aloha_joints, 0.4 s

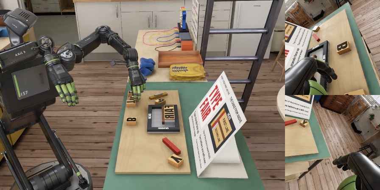R joints 119 14 -83 103 83 -97 88, 424 30 265, 0 0 -100, 100 0 0, 96, tips 15 -12 123, 21 106 124, 4 106 125, -13 107 122, -28 104 102. L joints 58 111 -64 119 108 -44 -18, 343 440 84, 1 1 -100, -92 39 -1, 40, tips 15 -19 124, 24 -74 126, 6 -75 126, -10 -40 66, -22 -39 60. Torso joints 286. Base. Camera 1432 -419 828, -68 57 -47, 65 76 -3
[1.007, 1.941, -1.116, 2.081, 1.881, -0.776, -0.317, 0.42, 0.015, -0.019, 0.124, 0.024, -0.074, 0.126, 0.006, -0.075, 0.126, -0.010, -0.040, 0.066, -0.022, -0.039, 0.060, 2.069, 0.248, -1.445, 1.794, 1.452, -1.688, 1.530, 1.00, 0.015, -0.012, 0.123, 0.021, 0.106, 0.124, 0.004, 0.106, 0.125, -0.013, 0.107, 0.122, -0.028, 0.104, 0.102, 0.286, 0.000, 0.000, 0.000]

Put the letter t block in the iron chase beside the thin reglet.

[1.099, 1.989, -1.236, 2.066, 2.131, -0.874, -0.764, 0.42, 0.015, -0.019, 0.124, 0.024, -0.074, 0.126, 0.006, -0.075, 0.126, -0.010, -0.040, 0.066, -0.021, -0.039, 0.060, 2.069, 0.248, -1.446, 1.795, 1.451, -1.688, 1.531, 1.00, 0.015, -0.012, 0.123, 0.021, 0.106, 0.124, 0.004, 0.106, 0.125, -0.013, 0.107, 0.122, -0.028, 0.104, 0.102, 0.286, 0.000, 0.000, 0.000]
